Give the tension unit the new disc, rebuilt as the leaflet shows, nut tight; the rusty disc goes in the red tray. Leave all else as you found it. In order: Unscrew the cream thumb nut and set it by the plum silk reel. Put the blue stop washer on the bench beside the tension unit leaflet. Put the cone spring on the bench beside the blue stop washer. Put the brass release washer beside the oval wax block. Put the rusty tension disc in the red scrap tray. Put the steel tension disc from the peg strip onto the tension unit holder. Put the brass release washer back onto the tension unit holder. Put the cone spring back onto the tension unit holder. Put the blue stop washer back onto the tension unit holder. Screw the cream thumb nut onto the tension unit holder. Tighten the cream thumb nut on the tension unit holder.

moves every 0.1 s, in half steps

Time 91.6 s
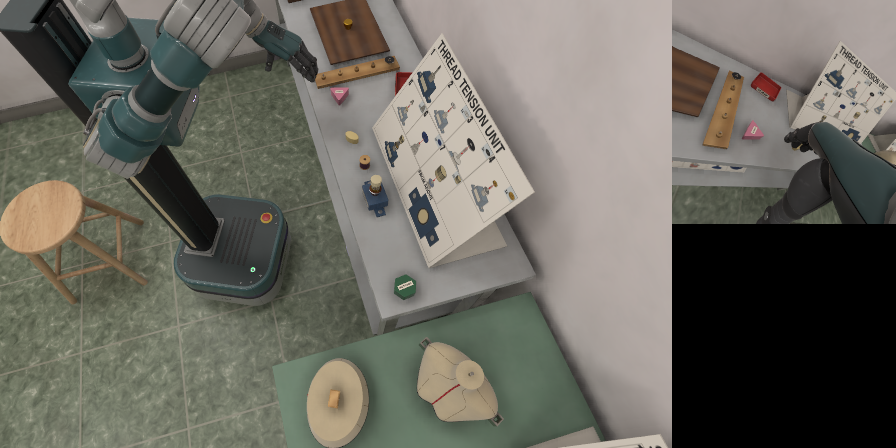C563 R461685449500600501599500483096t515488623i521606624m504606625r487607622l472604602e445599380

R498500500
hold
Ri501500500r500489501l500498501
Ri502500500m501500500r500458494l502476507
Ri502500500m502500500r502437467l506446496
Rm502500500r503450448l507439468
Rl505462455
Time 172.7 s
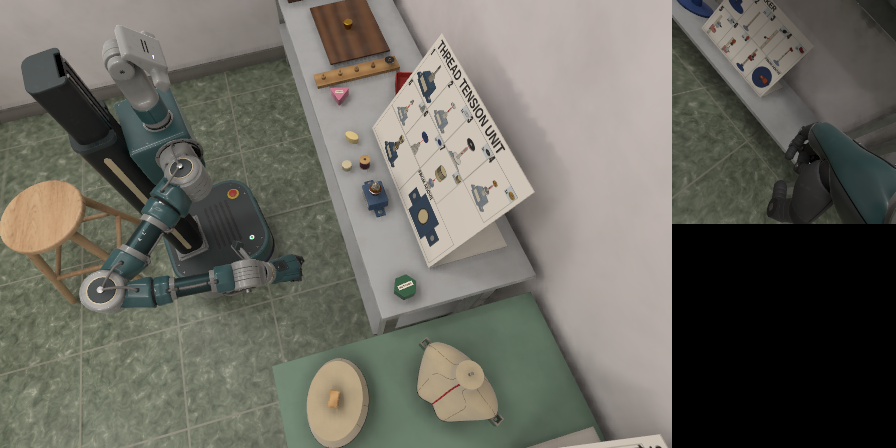C563 R447796351500600500584500554017t517524606i517570608m507544574r490540566l479539559e350730320

R500538502e500534498
R500540502e501534498
R500538502e500538498
R500538500e500542500
R500542500e500546500
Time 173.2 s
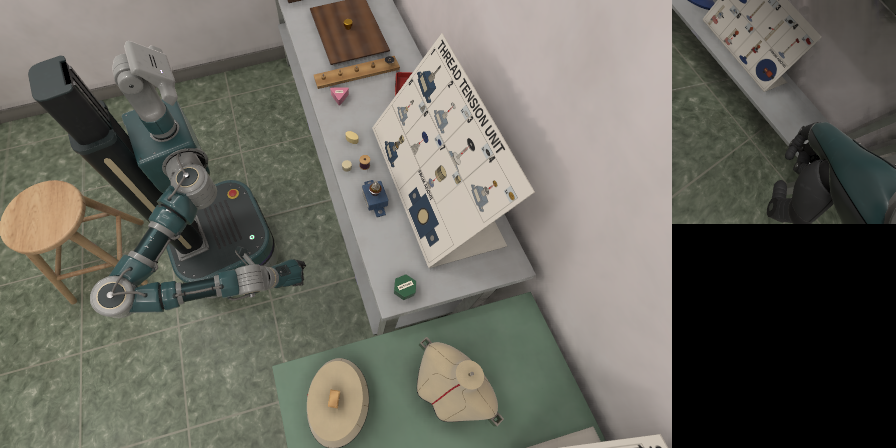C563 R447806351500600500584500554017t517524606i517570608m507544574r490540566l479539559e350739320

R500542502e500546500
R500536502e500538500
R500526502e500524498
R500520502e500530500
R500514502e498528500
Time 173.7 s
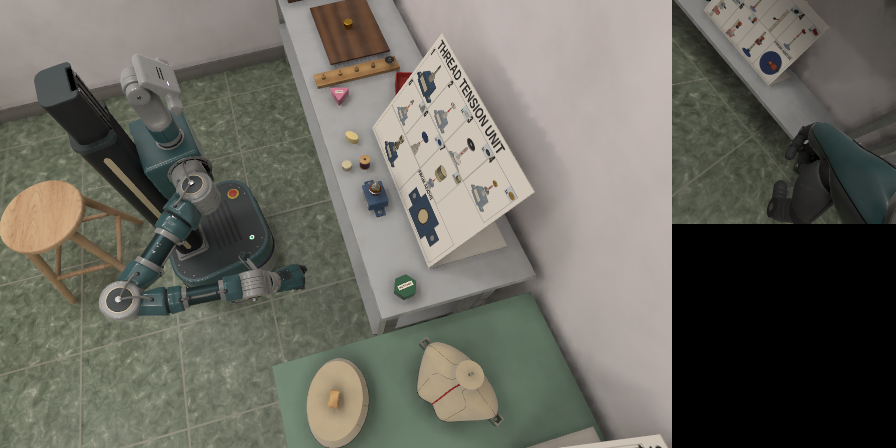C563 R447815351499600500584500554017t517524606i517570608m507544574r490540566l479539559e350749320

R500508502e500516500
R500504500e498502499
hold
hold
hold
R500504502
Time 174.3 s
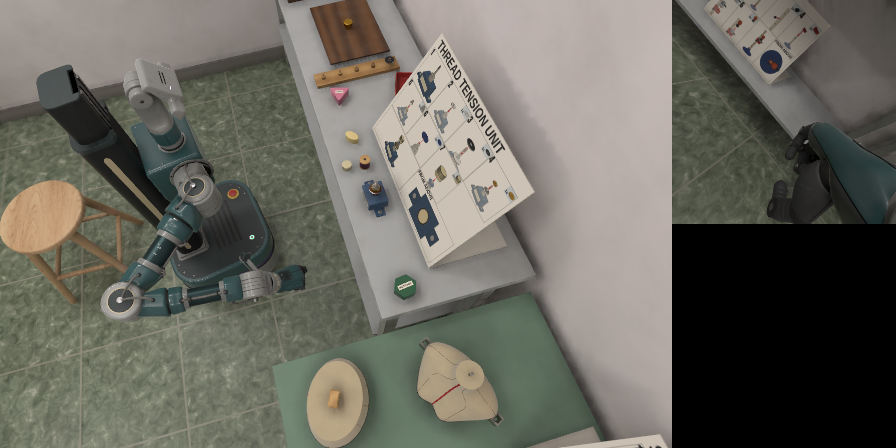C563 R447816351500600500584500554017t517524606i517570608m507544574r490540566l479539559e350750320

R500512502e502514500
R500526502e500528500
R500538502e500530498
R500544502e503534497
R500548502e500544498
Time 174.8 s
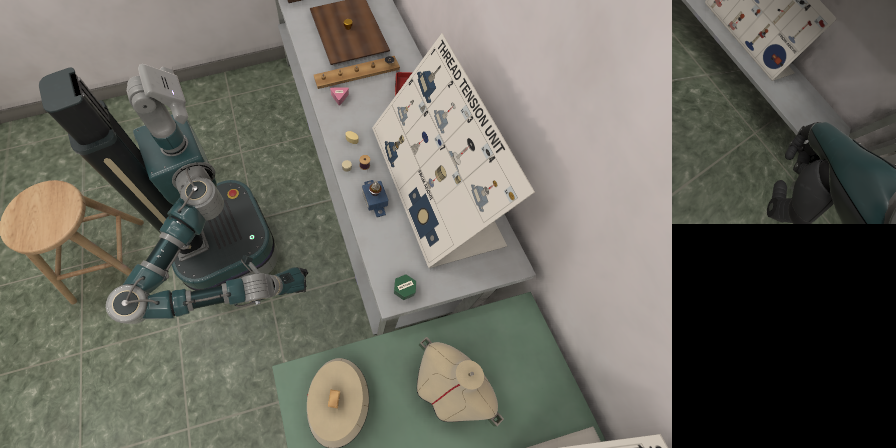C563 R446822351499600500584500554017t517524606i517570608m507544574r490540566l479539559e350756319

R500542502e500548500
R500540500e500544500
R500540500e500542500
R500542500e500540498
R500544502e502546500
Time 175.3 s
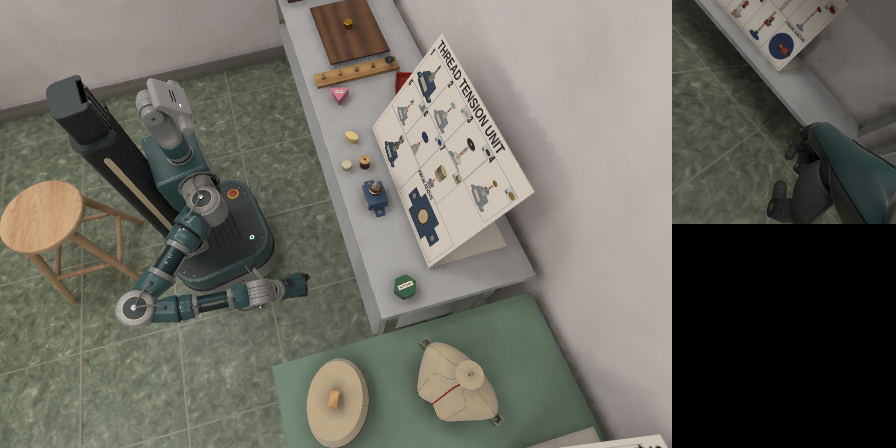C563 R446835351500600500584500553017t517524606i517570608m507544574r490540566l479539559e350768320

R500544502e500544498
R500544502e500546500
R500532502e500534500
R502518500e498520499
R500524500e500522498
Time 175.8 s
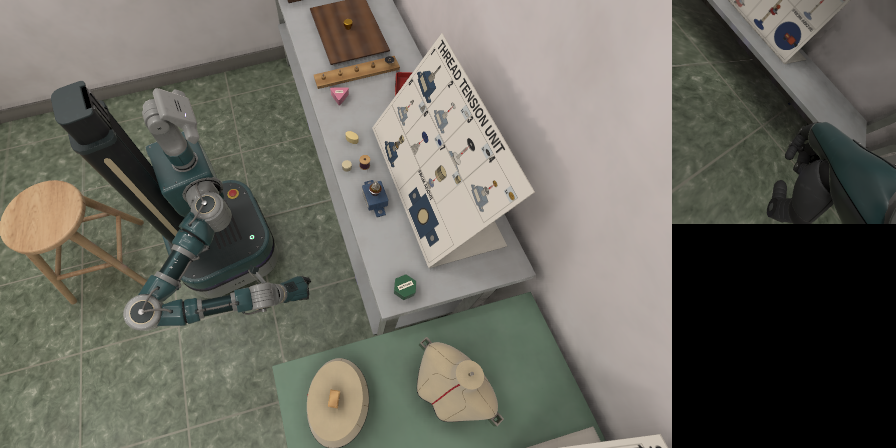C563 R447844351500600500584500554017t517524606i517570608m507544574r490540566l479539559e350777320

R500538502e500538498
R500538502e498548500
R500524502e496538501
R500510500e498518500
Re502506500
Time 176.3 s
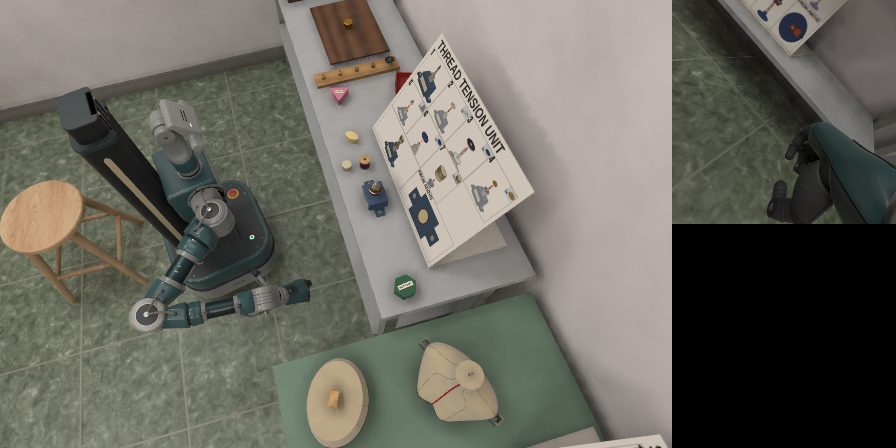C563 R447851351500600500584500554017t517524606i517570608m507544574r490540566l479539559e350785320

hold
R500500502
hold
hold
Rt513507503i499507503m499500506r500500501
Rt536524500i500531509m498510532r499500517l500498505
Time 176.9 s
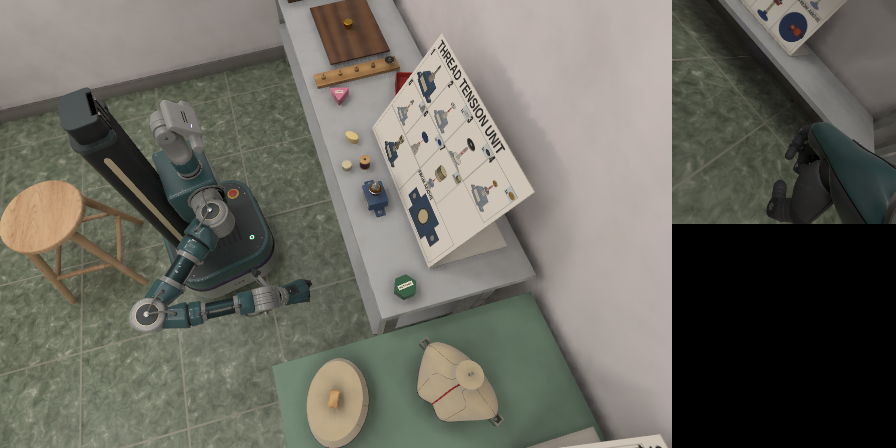C563 R447851351500600500584500554017t520525607i517571609m506543576r490540566l479539559e350785320

Rt547543489i504557501m497553551r496527548l497506528
Rt535556475i507557490m498597528r492579546l487540544
Rt506557467i508539481m500596493r493598515l478577523
Rt490540474i507517487r496575483l484575496
Rt491518485i504505495m501511492r501523488l494536488
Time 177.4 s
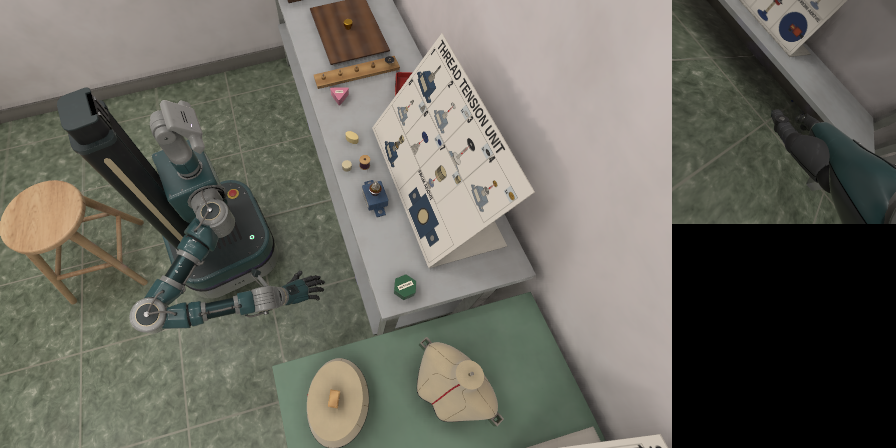C563 R447851351499600500584500554033t568592580i524639602m504643612r482626614l460596603e350785320

Rt493503500i502497504m500491507r501503497l499509493
Rt495492511i502486513m500449521r501476513l500493505
Rt489485518i502481515m501406496r504425508l508458513
Rt480480517i503482513m501409455r507404469l518425491
Rt480486510i501482510m500447442r506431444l518433460
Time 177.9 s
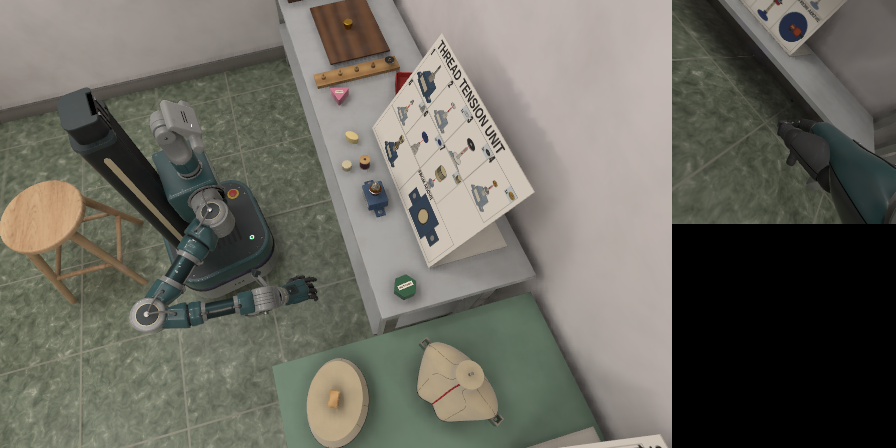C563 R447851351500600500584500554000t552591588i528625613m506569619r486583619l462588604e350785320

Rt485493503i500487506m500487463r503476449l516469452
Rt494497500r500499477l505496474
Rt498497501m500500494l500500492
Rt500497501m500501495l500501497
R500502500r500501498l500500498
